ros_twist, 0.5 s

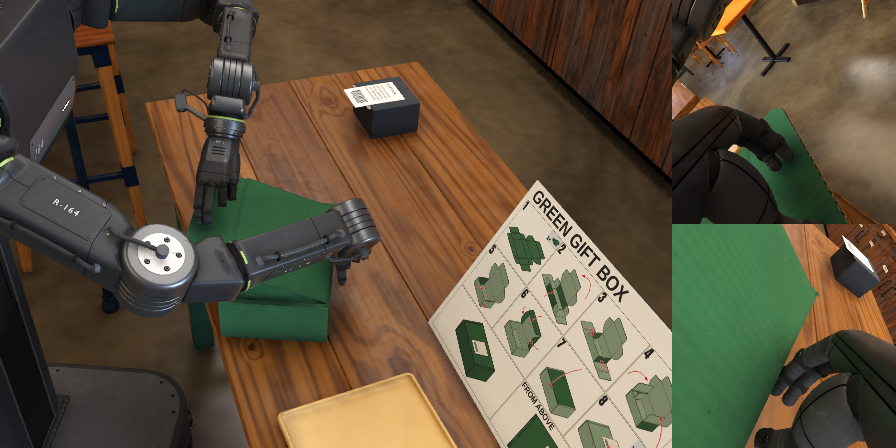R 572 -20 841, 0 0 -100, -1 100 0, 26, tips 12 20 105, 20 58 105, 5 59 105, -8 34 55, -18 33 50. L 351 -4 947, -10 -4 -99, -1 100 -4, 49, tips 14 -8 104, 20 -70 105, 5 -70 105, -8 -34 56, -18 -33 50. Base. Camera 604 -988 1759, -4 76 -64, 100 7 3

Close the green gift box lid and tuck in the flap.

right_twist: {linear: {x: 0.000, y: 0.000, z: 0.000}, angular: {x: 0.00, y: 0.00, z: 0.00}}
right_gripper: {position: 0.027}
right_thumb: {thumb_x: 0.000, thumb_y: 0.000, thumb_z: 0.000}
right_index: {index_x: 0.000, index_y: 0.000, index_z: 0.000}
right_middle: {middle_x: 0.000, middle_y: 0.000, middle_z: 0.000}
right_ring: {ring_x: 0.000, ring_y: 0.000, ring_z: 0.000}
right_little: {little_x: 0.000, little_y: 0.000, little_z: 0.000}
left_twist: {linear: {x: -0.009, y: -0.001, z: -0.018}, angular: {x: 0.03, y: -0.05, z: -0.01}}
left_gripper: {position: 0.048}
left_thumb: {thumb_x: -0.003, thumb_y: -0.001, thumb_z: 0.002}
left_index: {index_x: 0.000, index_y: 0.000, index_z: 0.000}
left_middle: {middle_x: 0.000, middle_y: 0.000, middle_z: 0.000}
left_ring: {ring_x: 0.000, ring_y: 0.000, ring_z: 0.000}
left_little: {little_x: 0.000, little_y: 0.000, little_z: 0.000}
cmd_vel: {linear: {x: 0.000, y: 0.000}, angular: {z: 0.000}}
